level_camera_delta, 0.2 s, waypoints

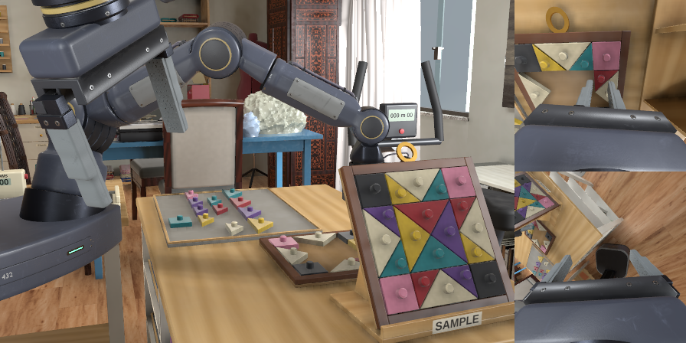R -104 72 464, 19 92 34, -41 39 -82, 110. L 210 333 1019, 0 100 0, 15 0 -99, 28. Base. Camera 1197, 0 19 98, 100 1 0

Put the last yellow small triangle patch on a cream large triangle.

R500500500 L482487516500510500500 B500500500
